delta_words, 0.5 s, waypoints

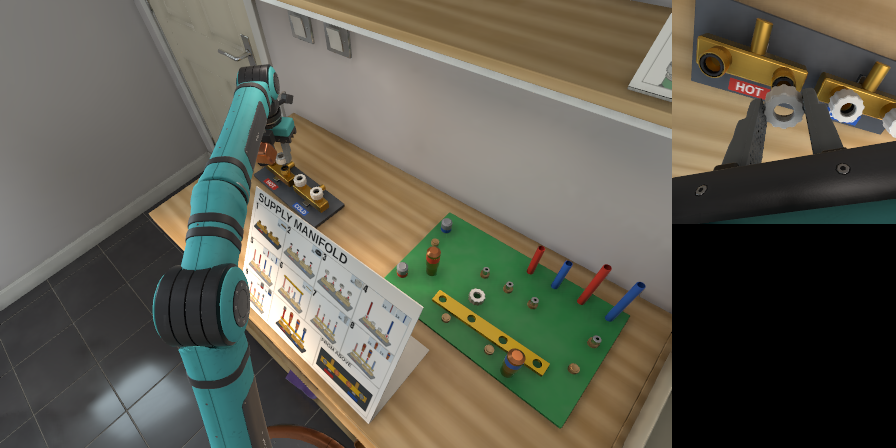R -244 716 822, 0 100 0, 96 0 -29, 33. Base. Camera 833, -10 78 62, 99 13 0

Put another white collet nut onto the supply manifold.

R left 1 down 5 tipaway 0 close 10 B500500500
